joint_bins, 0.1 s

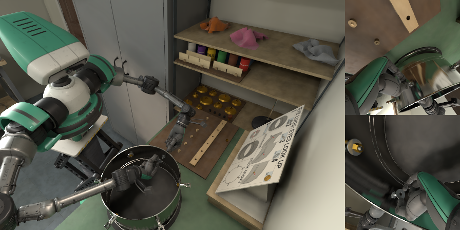R joints 94 63 -110 116 122 -28 130, 450 -51 116, 24 97 0, 1 -1 -100, 11, tips 18 28 107, 18 64 108, 6 44 68, -10 42 60, -22 40 54. L joints 57 36 -57 81 113 -78 106, 477 10 111, -28 -96 3, 2 2 100, 0, tips 16 -35 124, 17 -50 125, 7 -45 63, -10 -43 56, -22 -42 51. Torso joints 344. Base. Camera 659 -493 833, -23 70 -68, 95 31 0

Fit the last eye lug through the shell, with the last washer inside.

128 126 128 127 127 130 131 21 128 128 128 128 128 128 128 128 128 128 128 128 128 128 128 128 128 128 128 128 128 128 0 128 128 128 128 128 128 128 128 128 128 128 128 128 128 128 128 128 128 128
